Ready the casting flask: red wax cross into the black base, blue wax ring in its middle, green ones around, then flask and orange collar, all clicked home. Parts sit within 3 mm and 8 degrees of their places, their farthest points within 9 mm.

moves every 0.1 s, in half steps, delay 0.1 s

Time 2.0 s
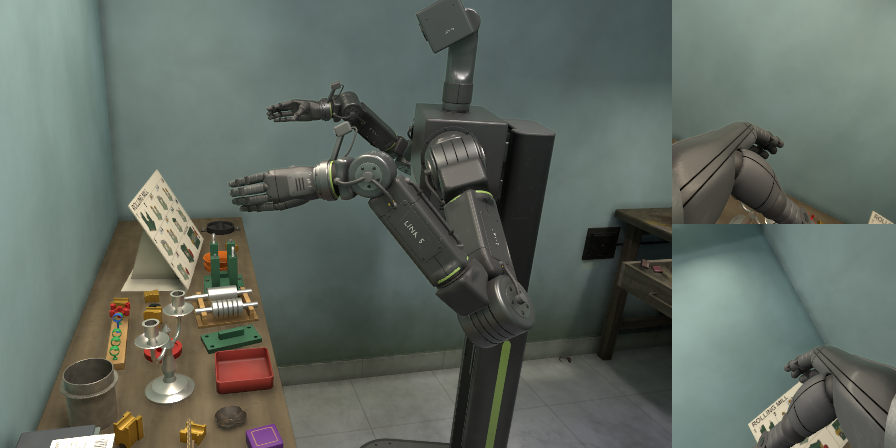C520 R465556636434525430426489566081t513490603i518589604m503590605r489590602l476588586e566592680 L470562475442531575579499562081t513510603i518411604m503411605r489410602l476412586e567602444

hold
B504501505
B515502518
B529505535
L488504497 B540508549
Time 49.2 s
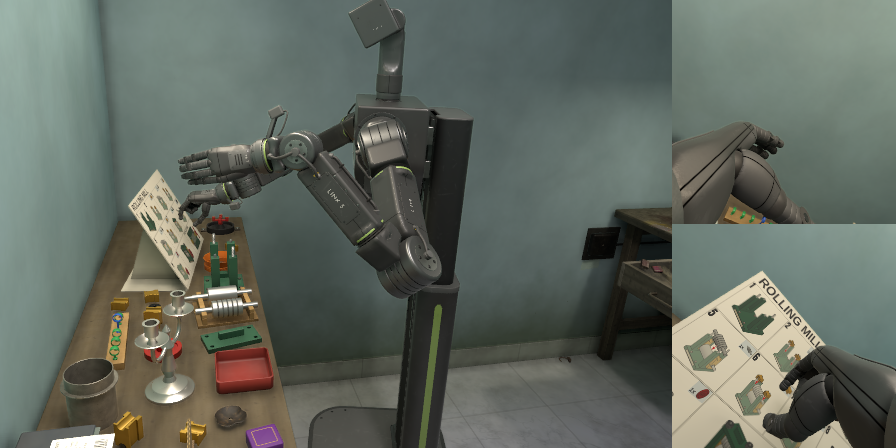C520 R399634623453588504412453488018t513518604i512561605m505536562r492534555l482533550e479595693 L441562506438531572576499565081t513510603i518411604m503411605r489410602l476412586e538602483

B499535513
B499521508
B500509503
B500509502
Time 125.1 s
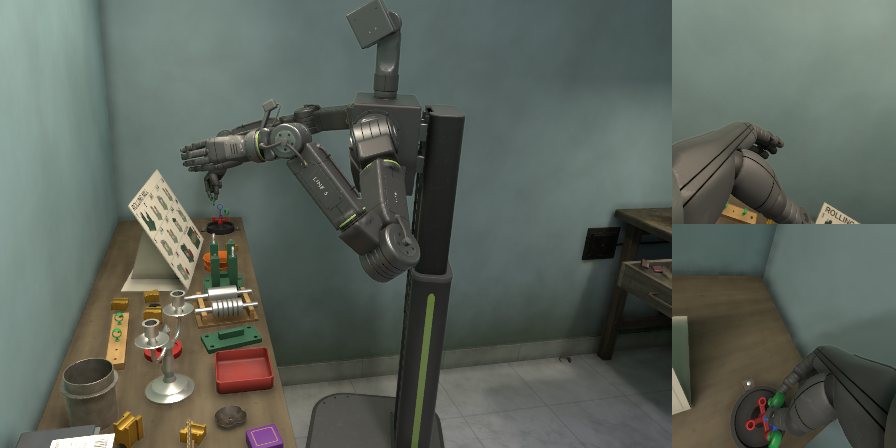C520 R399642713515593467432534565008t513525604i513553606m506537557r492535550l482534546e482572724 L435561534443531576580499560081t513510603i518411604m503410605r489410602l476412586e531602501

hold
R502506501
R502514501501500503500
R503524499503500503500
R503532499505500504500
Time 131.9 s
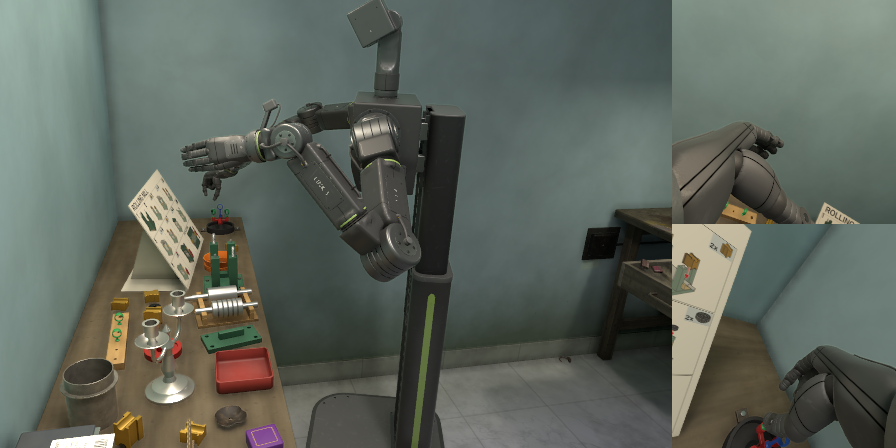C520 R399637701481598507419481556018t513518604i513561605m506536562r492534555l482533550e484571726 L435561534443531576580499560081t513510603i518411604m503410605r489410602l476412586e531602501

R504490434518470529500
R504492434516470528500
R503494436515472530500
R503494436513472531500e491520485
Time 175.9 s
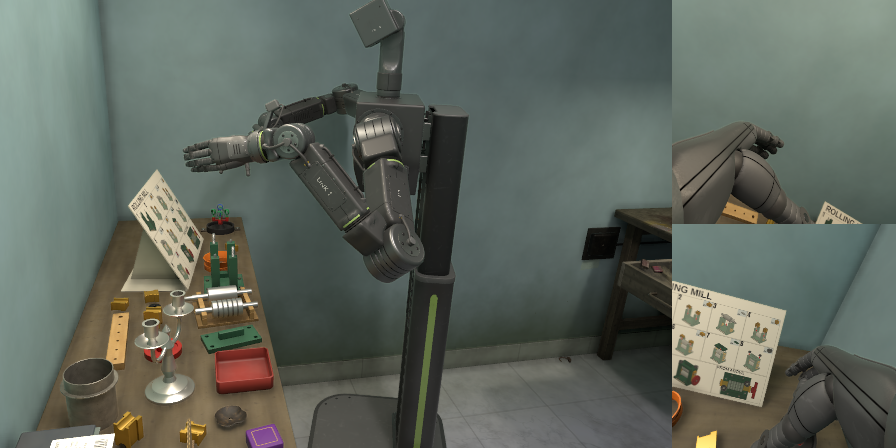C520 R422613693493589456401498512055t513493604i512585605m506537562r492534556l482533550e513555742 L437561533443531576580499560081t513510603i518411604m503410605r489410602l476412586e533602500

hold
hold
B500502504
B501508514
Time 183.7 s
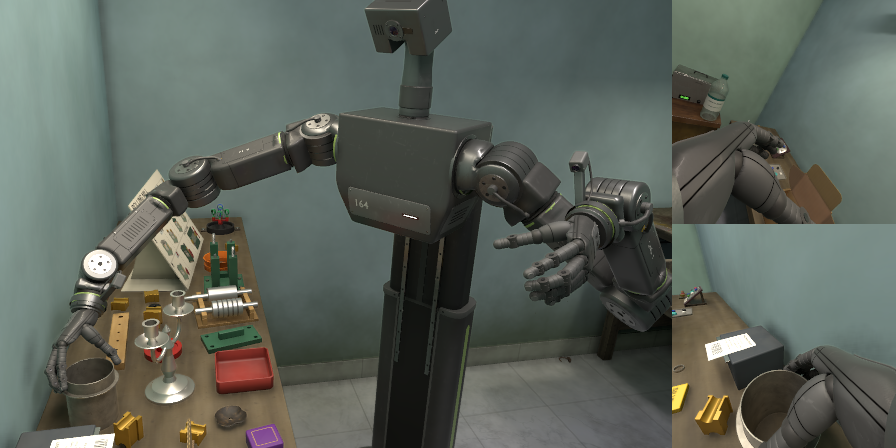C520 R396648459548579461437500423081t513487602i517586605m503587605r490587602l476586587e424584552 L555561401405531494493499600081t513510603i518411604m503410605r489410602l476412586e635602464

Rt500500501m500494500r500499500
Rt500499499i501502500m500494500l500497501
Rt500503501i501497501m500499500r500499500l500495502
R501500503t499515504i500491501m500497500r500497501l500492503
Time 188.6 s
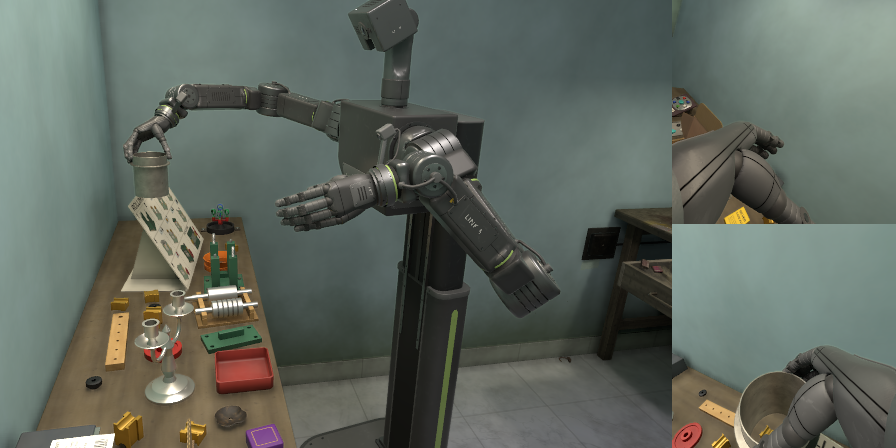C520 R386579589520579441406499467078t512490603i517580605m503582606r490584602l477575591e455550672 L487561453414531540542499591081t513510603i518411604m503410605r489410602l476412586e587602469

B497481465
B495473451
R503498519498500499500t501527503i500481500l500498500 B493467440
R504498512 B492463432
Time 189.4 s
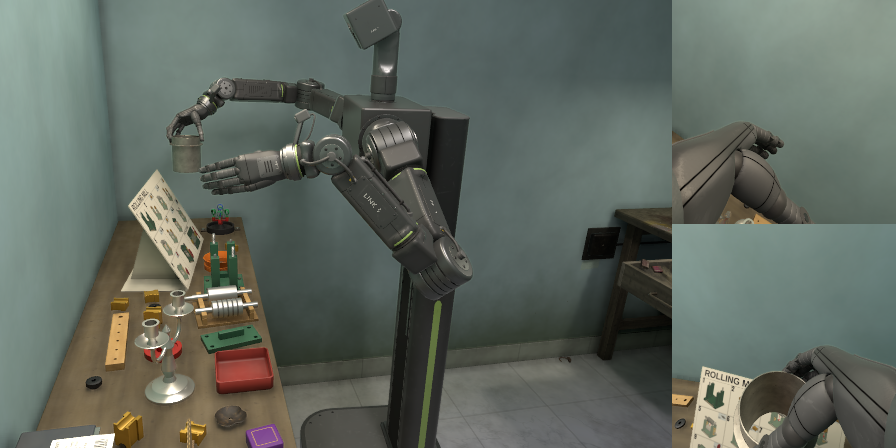C520 R393579661502579438400500497077t512490603i518580605m504581605r489583602l476575591e485550719 L449561501430531564567499574081t513510603i518411604m503410605r489410602l476412586e550602486

B494472449
R502496494t502526503l500498500 B496479462
B498488477
hold
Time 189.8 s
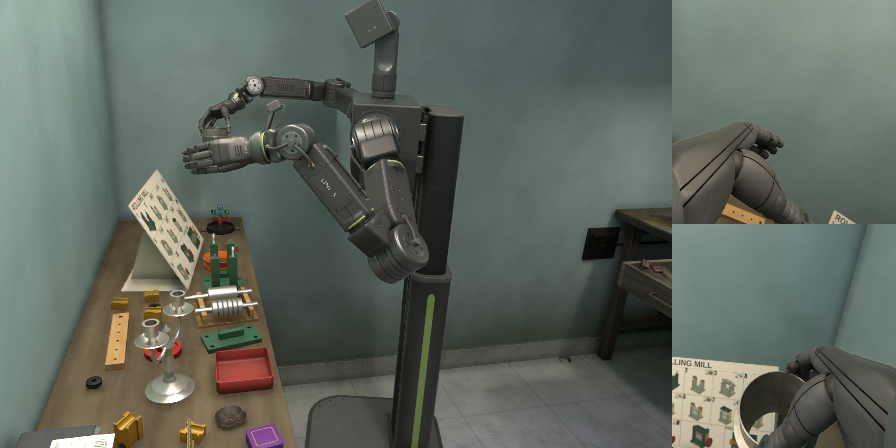C520 R407579699492578438401500513077t512490603i518580605m504581605r489583602l477574592e507550741 L436561532441531575578500562081t513510603i518411604m503410605r489410602l476412586e532602500

Rl500502500
hold
hold
hold
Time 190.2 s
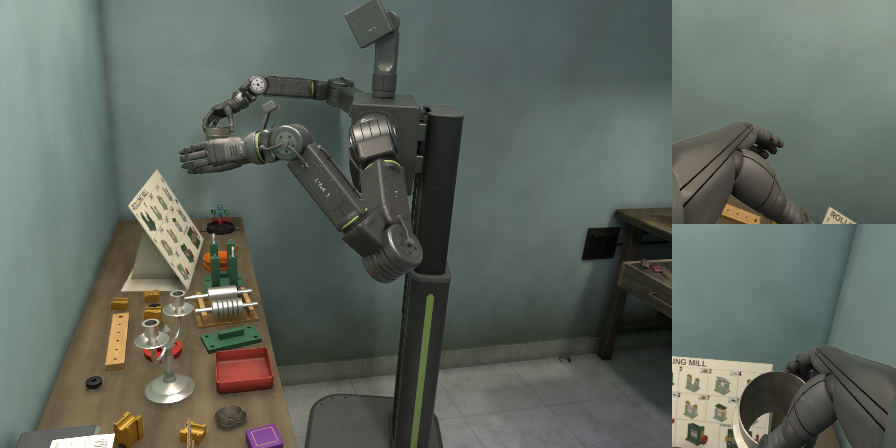C520 R407579697491579439401500514077t513490603i518580605m504581605r489583602l476576591e507550741 L435562530442531575579499562081t513510603i518411604m503410605r489410602l476412586e532602500

Rl500498500
hold
hold
Rm500492499l500502500
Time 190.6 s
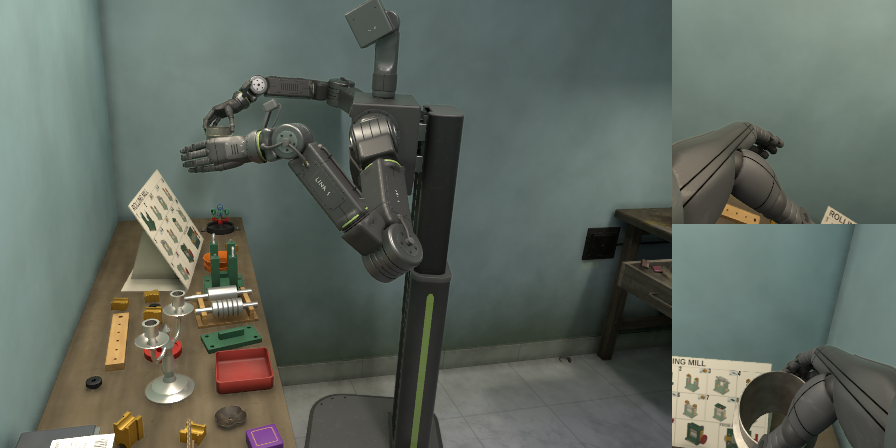C520 R408579699491579439401500514077t513490603i518580605m504581605r489583602l477574592e507550741 L435561532442531575579499562081t513510603i518411604m503410605r489410602l476412586e532602500

hold
hold
R502508505
R501520509m500492500l500499500
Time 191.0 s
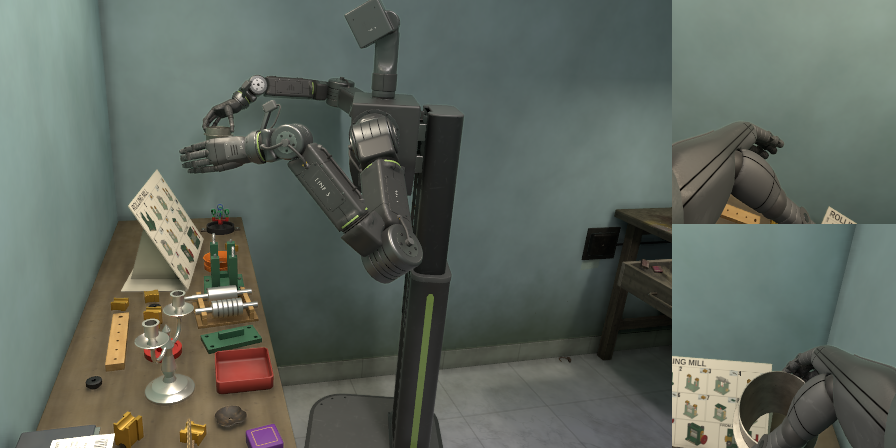C520 R407579698491579439401500514077t513490603i518580605m503580605r489583602l477576591e507550741 L435561531442531575579499562081t513510603i518411604m503410605r489410602l476412586e532602500

R499544517500504500500
R497566527502508501500
R496586535502510501500
R496600540502510501500
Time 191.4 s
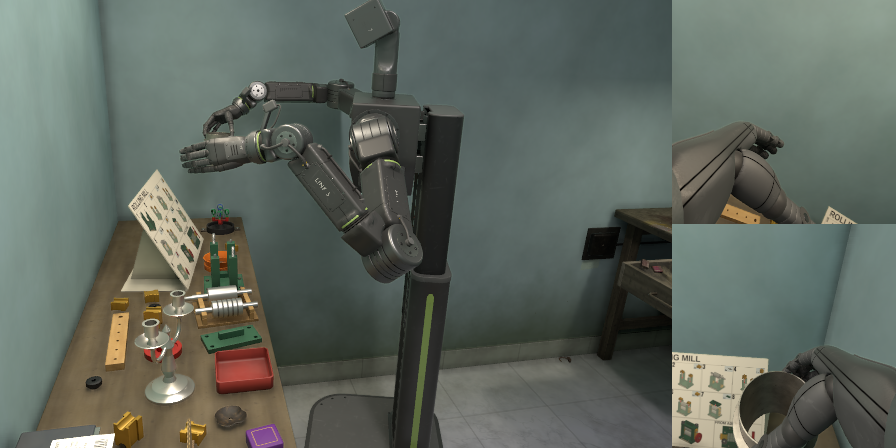C520 R407588702490579440401500517077t513490603i518580605m503581605r489583602l477575591e508553741 L435561531442531575579499562081t513510603i518411604m503410605r489410602l476412586e532602500

R496606542503512499500
R496608542503512499500
R495600539503512499500e486522496
R496588535502510501500e481520494
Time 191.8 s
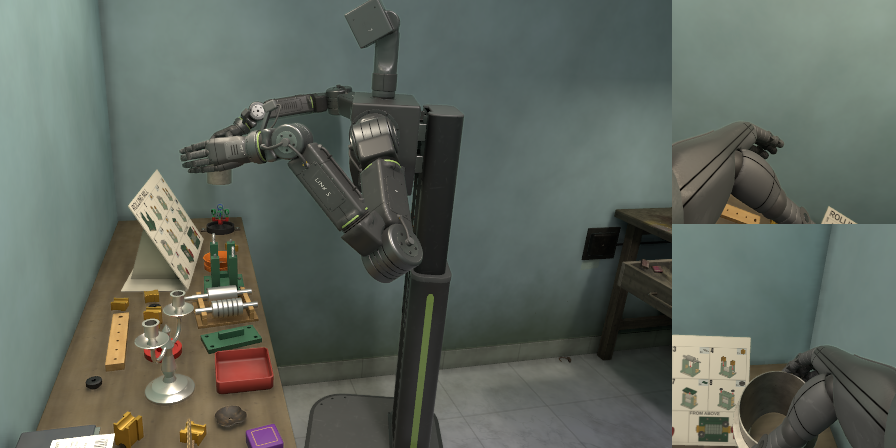C520 R405607709486580441403500523077t513490603i518580605m503581605r489583602l477575591e507558741 L435561531442531575579499562081t513510603i518411604m503410605r489410602l476412586e532602500

R498566525
R500544515
R501520507t500525504r501496500l500501500
hold
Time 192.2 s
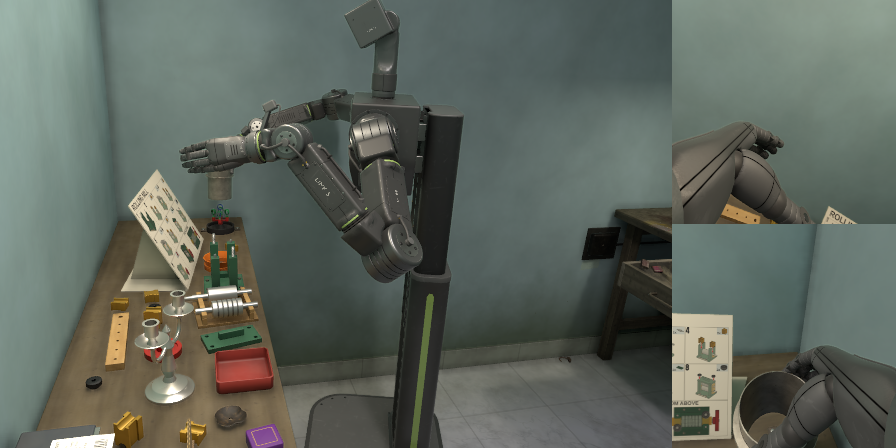C520 R404619714484580442404500526077t513490603i518580605m503581605r489583602l477575591e505561740 L435561531442531575579499562081t513510603i518411604m503410605r489410602l476412586e532602500

R502498501
hold
hold
R501508498503500499500
R502520496505500498500
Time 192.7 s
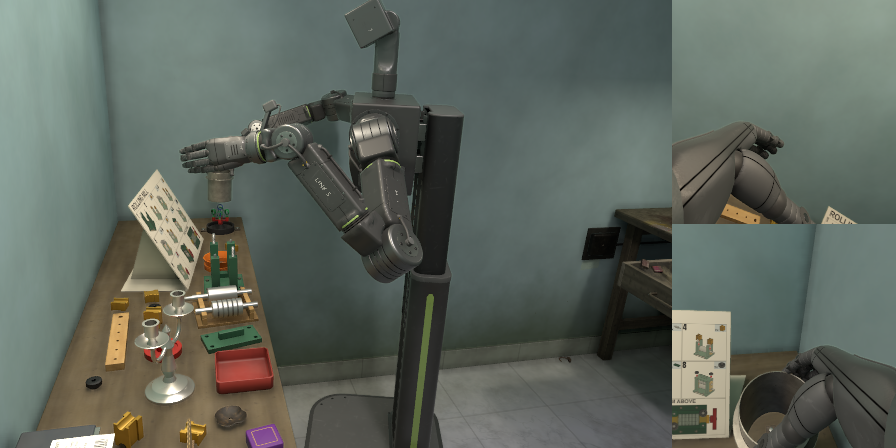C520 R404619714484580442404500527078t513489603i518579605m503580605r490583602l477576591e505561740 L435561531442531575579499562081t513510603i518411604m503410605r489410602l476412586e532602500

R502536496506500496500
R502546496505500498500
R503554499
R502558501
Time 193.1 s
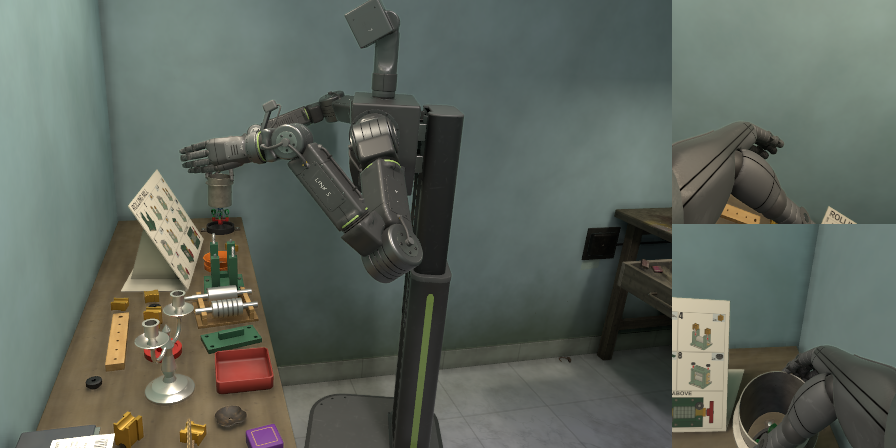C520 R404625713485582445404500526078t513489603i518579605m503580605r490583602l477576591e503562739 L435561531442531575579499562081t513510603i518411604m503410605r489410602l476412586e532602500

R502558501
R503556499
R503548499
R503538499
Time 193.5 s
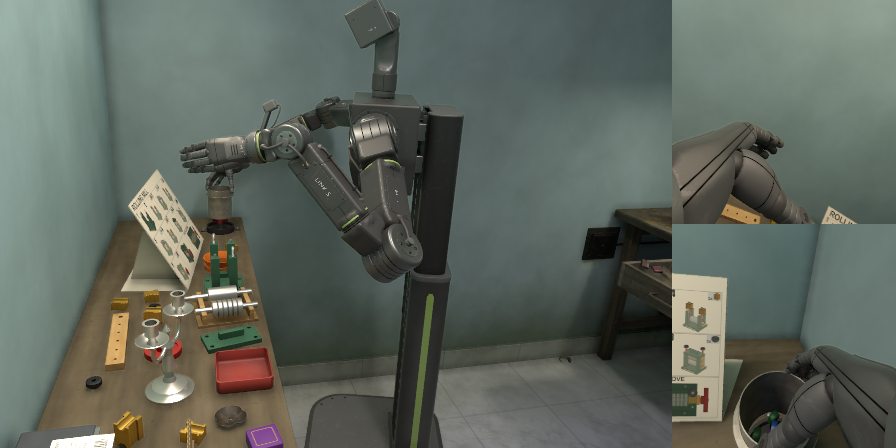C520 R404636713485582445404500526078t513489603i518579605m503580605r490583602l477576591e500568738 L435561531442531575579499562081t513510603i518411604m503410605r489410602l476412586e532602500

R503528499
R504520500
R502516501
R502514501
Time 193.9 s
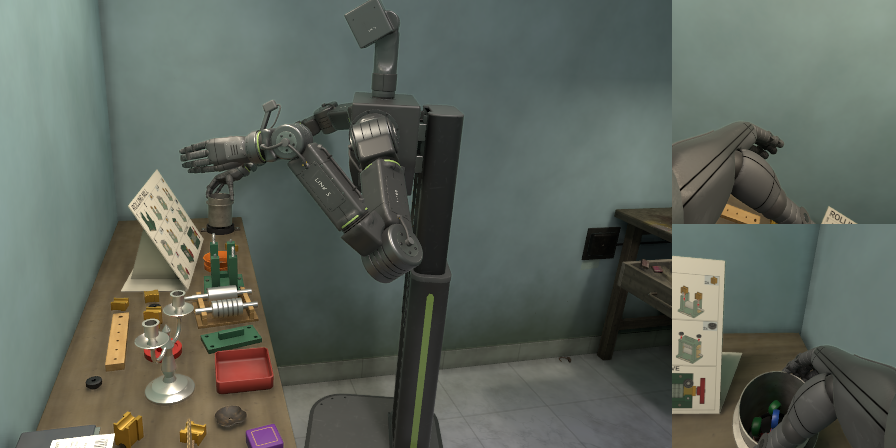C520 R404642713485582445404500526078t513489603i518579605m503580605r490583602l477576591e499572737 L435561531442531575579499562081t513510603i518411604m503410605r489410602l476412586e532602500

R503514499
R503512499
hold
hold
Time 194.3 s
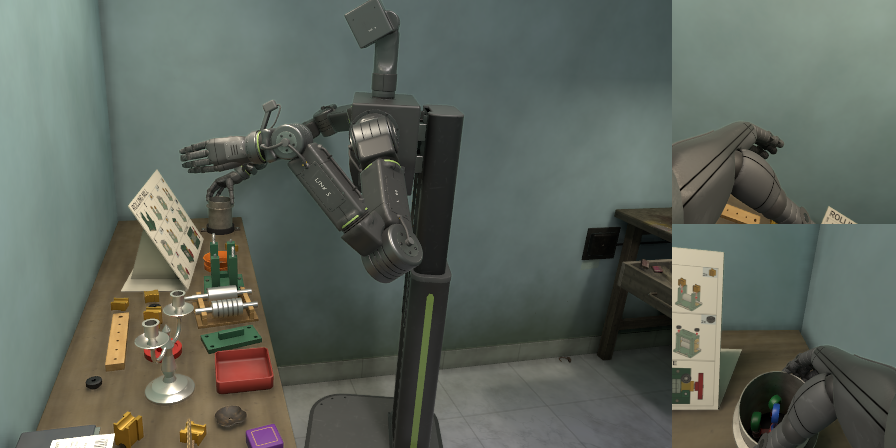C520 R404645713485582445404500526078t513489603i518579605m503580605r490583602l477576591e499574736 L435561531442531575579499562081t513510603i518411604m503410605r489410602l476412586e532602500

hold
hold
R502504501t501539502i499474499m500489499r499494501l500498500
R502510501t502544500i499471498m500487499
R502514501t501545500i499470498r499493501l500499500
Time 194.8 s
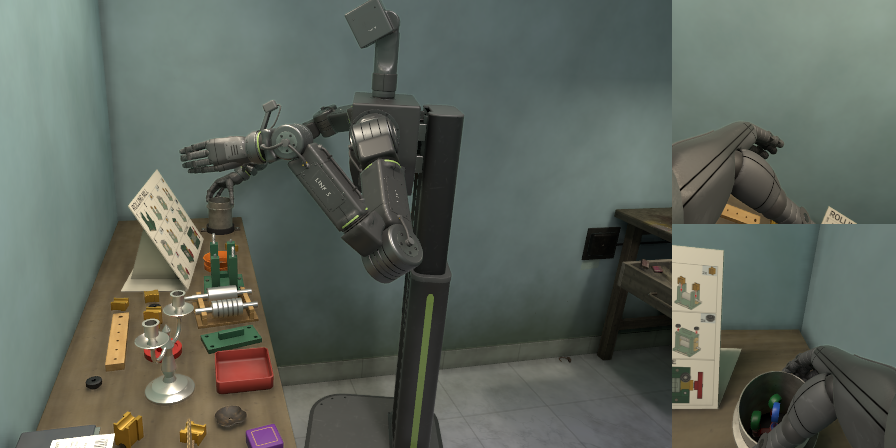C520 R404645713485582445404500526078t513489603i518579605m503580605r490582602l477575592e499574736 L435561531442531575579499562081t513510603i518411604m503410605r489410602l476412586e532602500

R503518499m500486499l500502500
R503522499t499544500
R503526499t498544500l501500500
R503530499t499548498i499473498r500493501l500497501
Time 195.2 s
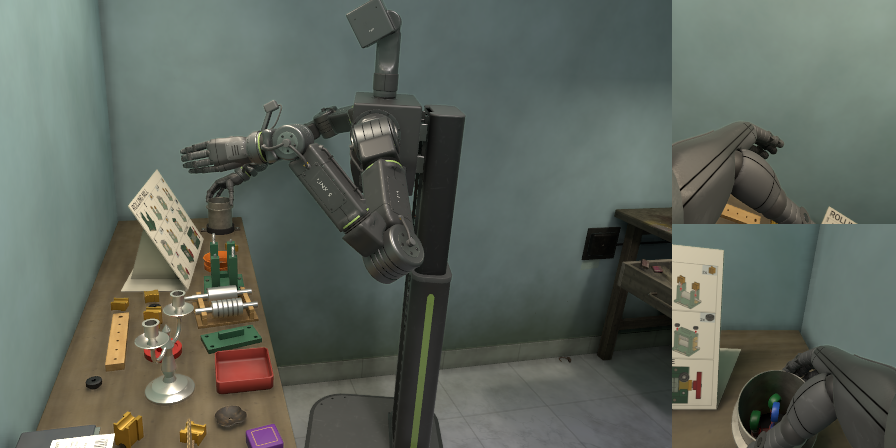C520 R404646713484582445404499527076t516491604i519580605m504580605r490582602l476576591e499576735 L436561531442531575579499562081t513510603i518411604m503410605r489410602l476412586e532602500

R503534499
hold
hold
hold
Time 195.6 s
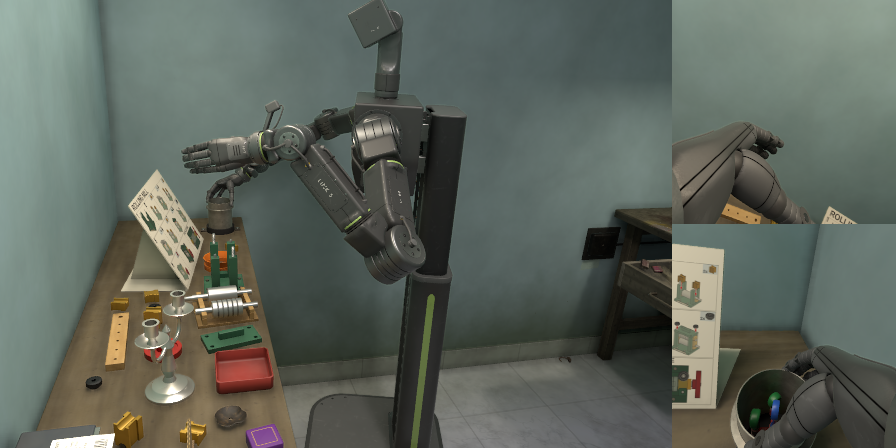C520 R404646714483582446404497527076t518492604i520580605m506581604r490583602l476573592e499577735 L437561530441530575579499562081t513510603i518411604m503410605r489410602l476412586e532602500

R500516500t497536501i498479500m498490500r500495501
R502504501t499512503i499493501m499497501r500498500
R502500501t500499500i500501500m500500501r500501500l500501500
R502500501t500499500m500501500l500502500
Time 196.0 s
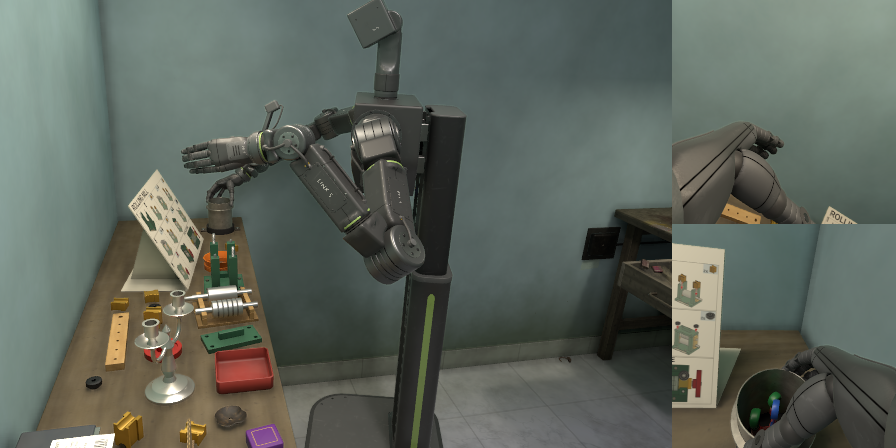C520 R404646714484582446404498526077t519491604i520581605m506581604r490583602l476573592e499577735 L436561531442531575579499562081t513510603i518411604m503410605r489410602l476412586e532602500

R503494499t499500500i500502500m500502500r500502500l500502499
R503486499t499500500i500502500m500503500r500503500l500503499e493480501
R503472499t499498499i500506500m499508500r500506500l500507498e498472506
R503458499t497492495i499511496m498512497r500510497l500512494
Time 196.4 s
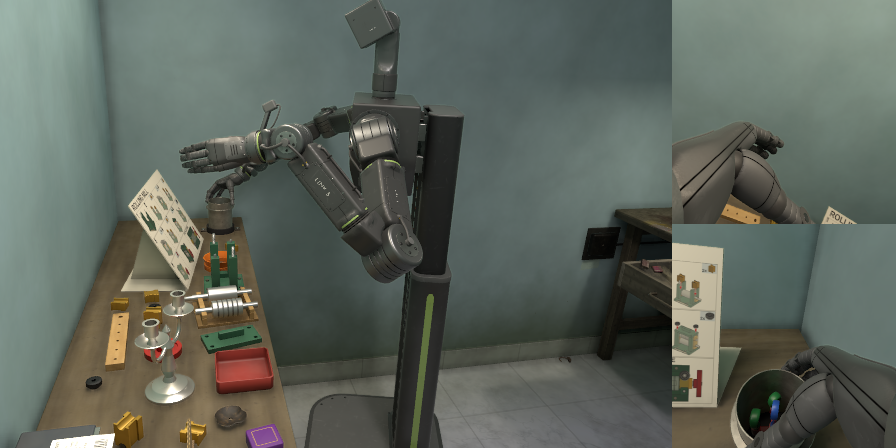C520 R404645714485582445404500526081t518488603i520584605m506584605r490586602l476576591e499573736 L435561531442531575579499562081t513510603i518411604m503410605r489410602l476412586e532602500

R505438489500498500500t496490493i498514493m498515494r500514493l500519488
R506420470498494499500t496487491i498515490m498516491r500513492l499520486
R513426438496488498500t498488490i499516488m499515489r500512492l498517486
R519446404496482498500i499510491m499511492r500509493
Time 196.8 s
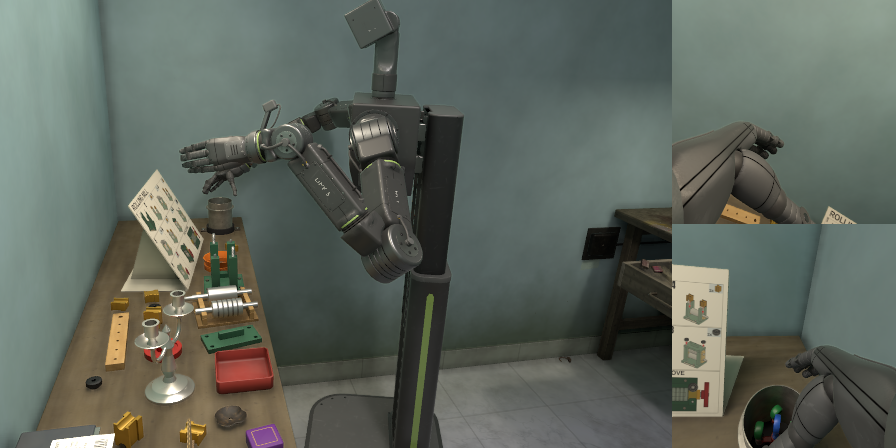C520 R405634711486582445403500525081t514475595i518600598m504602597r490602595l476596580e500565738 L435561531442531575579499562081t513510603i518411604m503410605r489410602l476412586e532602500

R523470382496478498500i499507493r500508494
R524484371496476498500t499499499l499504495e469474487
R525492367498476499500
R525494367501476498500e454480476 Le500498500
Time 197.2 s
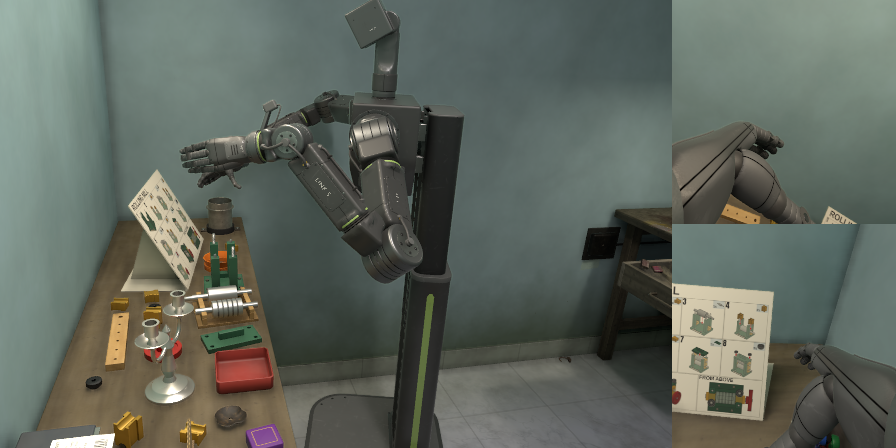C520 R408629693493581442401501514081t513469589i518609590m503610591r490611588l475603573e498561737 L435561531442531575579499562081t513510603i518411604m503410605r489410602l476412586e532602500

R527496368503476499500e456498475 Le500498500
R527500368505476498500e454510470
R528506366509476499500
R525512367511476500500
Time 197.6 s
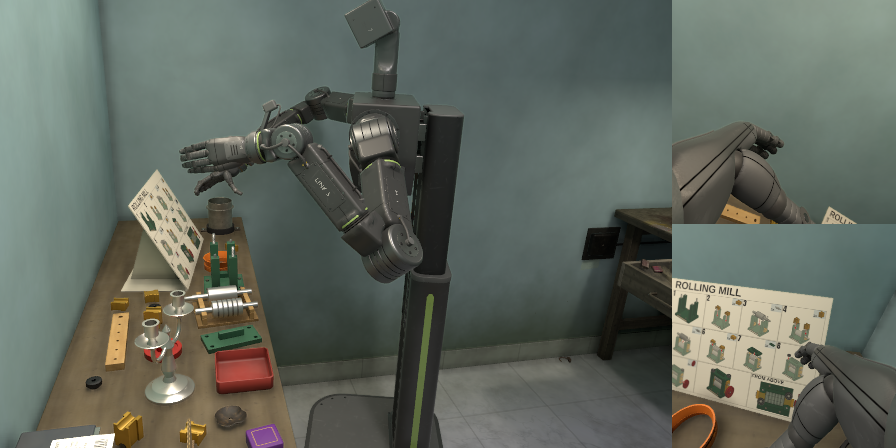C520 R413629667504583444400502497081t512469589i517610589m503611591r490611588l475604571e488560731 L435561531442531575579499562081t513510603i518411604m503410605r489410602l476412586e532602500

R524524369513476501500
R524536376514476502500
R523560388518476503500
R519580404517476505500e442548430
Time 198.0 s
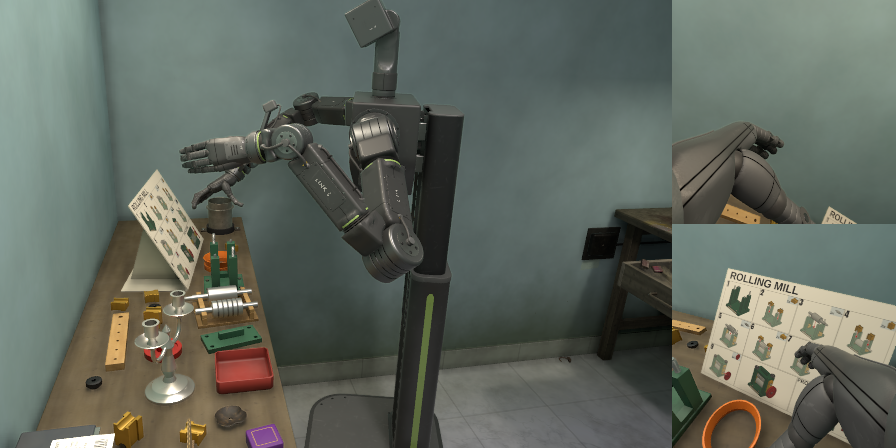C520 R416633647510586451401503485081t512469589i517610589m503611591r490611588l475604571e480564725 L435561531442531575579499562081t513510603i518411604m503410605r489410602l476412586e532602500

R515594428516482504500
R512596451509488504500
R508580475
R506556492
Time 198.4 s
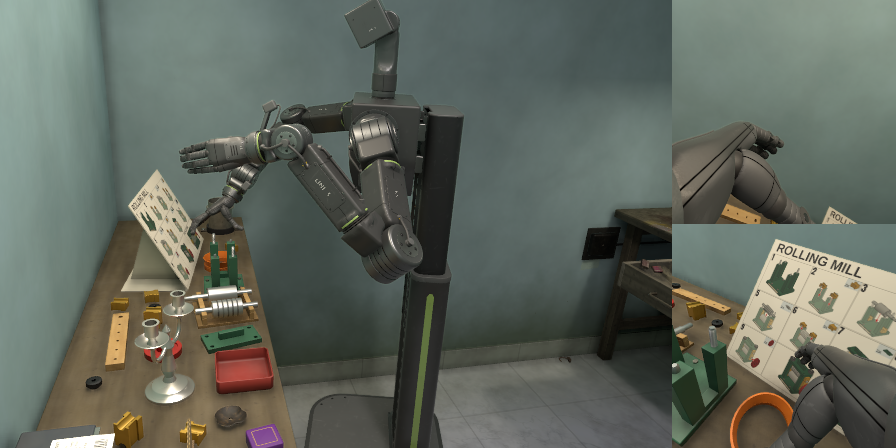C520 R419648633514591461404503473081t512469589i517610589m503611591r490611588l475604571e471574713 L435562531442531575579499562081t513510603i518411604m503410605r489410602l476412586e532602500

R502528501
hold
R501502503
hold
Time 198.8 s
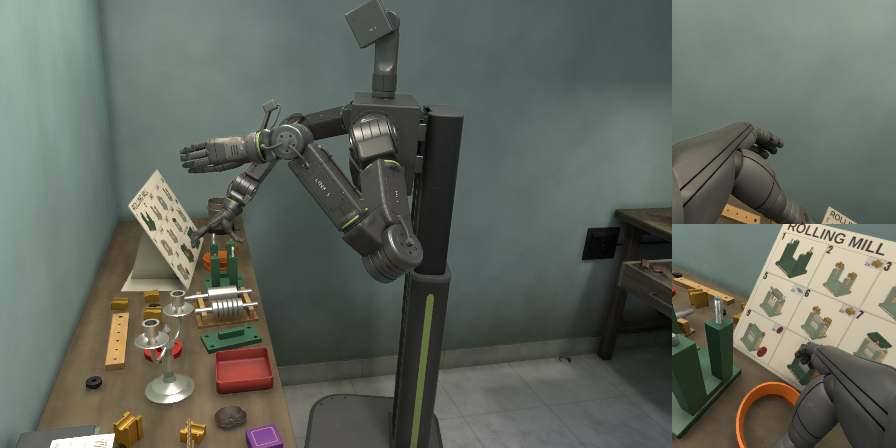C520 R419656631514591461404503472081t512469589i517610589m503611591r490611588l475604571e471580711 L435561531442531575579499562081t513510603i518411604m503410605r489410602l476412586e532602500

hold
hold
hold
R503498503
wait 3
R504508502t500502503i500498503m500497503r500496503l501497503
R504520502501500503500t500504504i500495504m500495504r500494504l501495505
R504536500500498504500t500504504i500496504m500494504r500494504l501495505
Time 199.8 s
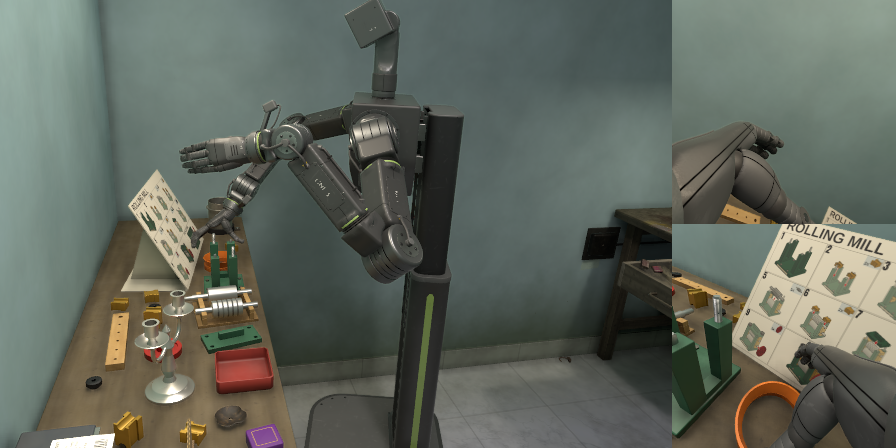C520 R419656632514591461404503472081t512469590i517610590m503610592r490611588l475603572e472580711 L435562531442531575579499562081t513510603i518411604m503410605r489410602l476412586e532602500

R504548500t500504502i500495504m500494504r500495504l501495505
R504544500498498504500t500502502i500496504m500495504r500496503l500495504
R504536502t500502501i500495504m500495503r500496503l500495504
R504520502t500503501i500494504m500495503r500495503
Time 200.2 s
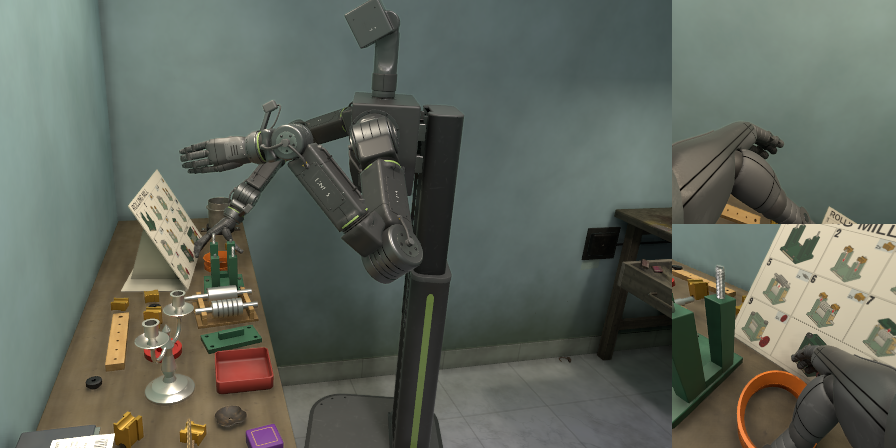C520 R420663632512591462404501471081t512474594i517604595m503603597r490603594l477595581e473586709 L435562531442531575579499562081t513510603i518411604m503410605r489410602l476412586e532602500

Rt500503502i500492504m500495503r500496503l500496503
Ri500493504m500496503r500496503l500494504
Rt500501501m500496503r500496503
Rt500501501i500496503m500495503r500495503l500496502
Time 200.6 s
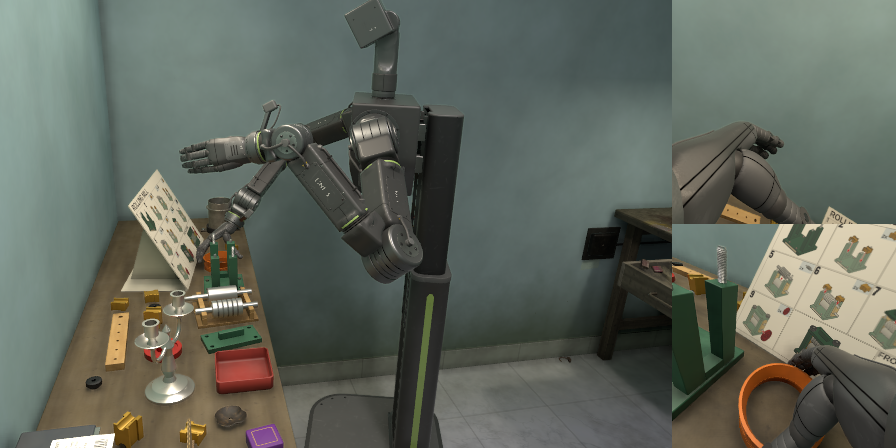C520 R420666632512591461404500471081t512478597i517595601m503596602r490598598l476588586e473588709 L435562531442531575579499562081t513510603i518411604m503410605r489410602l476412586e532602500

Rt500503502i500495503m500495503r499495503l500497502
Rt500504502i500493503m500495502r499495503l500499501
Rt500505502i500499500m500495501r500495502l500501500
Rt500504502m500495500r500494501l500498501
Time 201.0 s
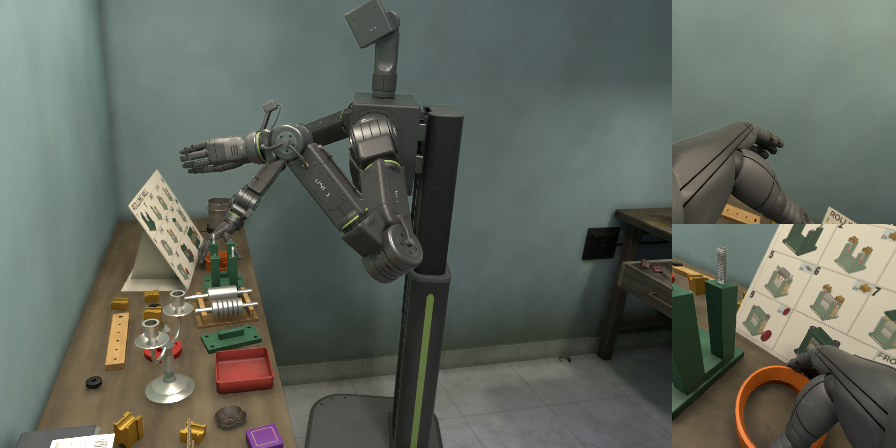C520 R420666632512591461404500471081t512480598i517591604m503591605r489592601l476585588e473588709 L435562531442531575579499562081t513510603i518411604m503410605r489410602l476412586e532602500

Rt500499500m500495500r500495500l500496502
Rt500498499m500494500r500495500l500497501
Rt500499500m500499501l501500500
Rt500512504i500495502m500497501l500502499
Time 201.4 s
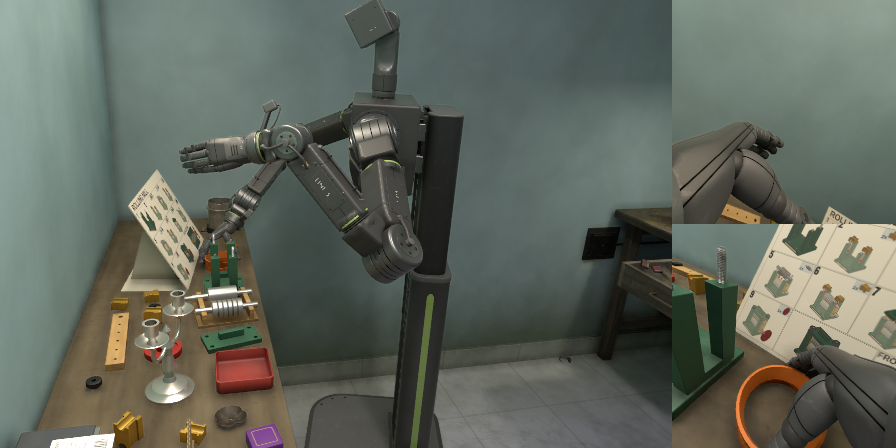C520 R420666632512591461404500471081t513481599i517592603m504585605r489585602l477582589e473588709 L435562531442531575579499562081t513510603i518411604m503410605r489410602l476412586e532602500

Rt500523506i500489503m500495501
Rt500528505i500486503m500490500
Rt499523503i500485503m500488500r500494501
Ri499484504r501493501
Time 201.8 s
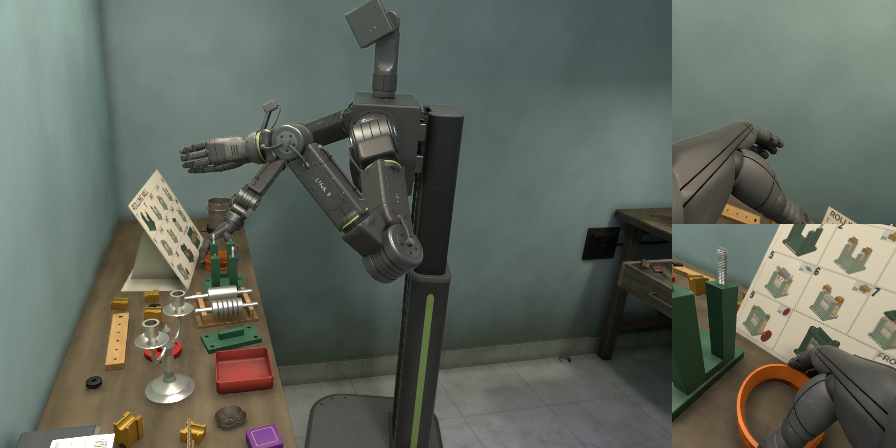C520 R420666632512591461404500471081t514488602i518591603m504586605r489585602l477582589e473588709 L435561531442531575579499562081t513510603i518411604m503410605r489410602l476412586e532602500

Rt498520503
Rr501493501
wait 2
R504488502
R502472501t497520503
R502440501498502499500e495460517
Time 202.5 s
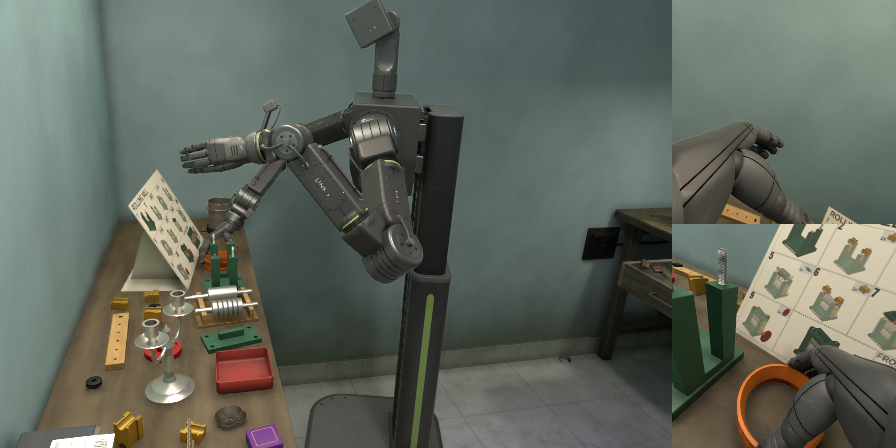C520 R420665632512591461404500471081t514488602i518590603m504585605r489584602l477582589e474588709 L435562531442531575579499562081t513510603i518411604m503410605r489410602l476412586e532602500

R501410503496506500500e497448527
R502388512490512498500e507442540
R500382526484516496500t496520503r501494501e517440548
R494394556483520495500e532440559
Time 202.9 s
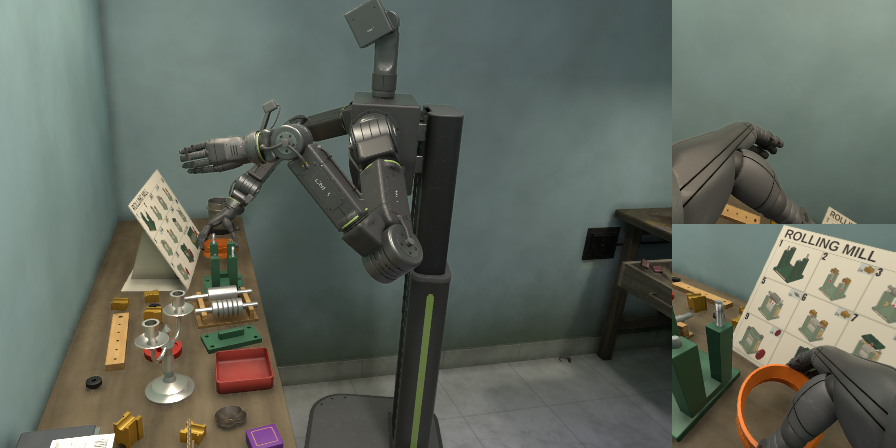C520 R420652632510591459403500475081t513488602i517590603m504585605r489584602l477582589e474580714 L435562531442531575579499562081t513510603i518411604m503410605r489410602l476412586e532602500

R488412586484522496500
R483436608486522498500
R480454620487522499500
R480470626492520499500
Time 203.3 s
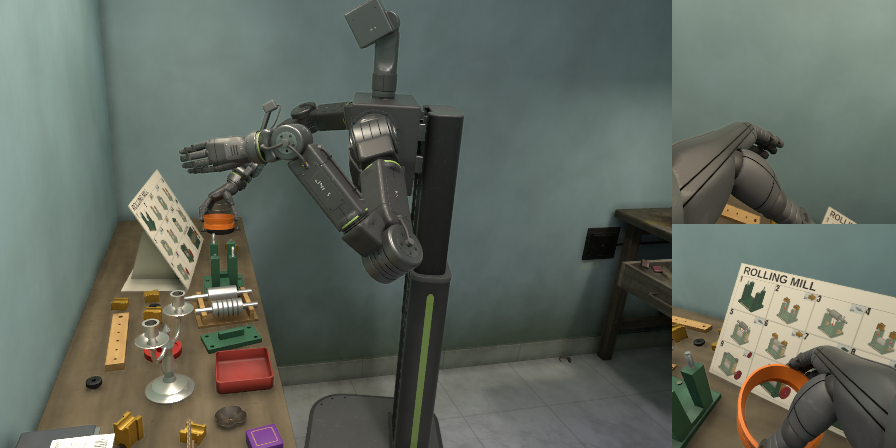C520 R417635644506586449401500488081t512488602i517590603m504585605r489584602l477582589e481570725 L435562531442531575579499562081t513510603i518411604m503410605r489410602l476412586e532602500

R478480630496522500500t497519503e547460539
R478488630502522501500e544464534
R478490630506522500500
R479492628509522499500
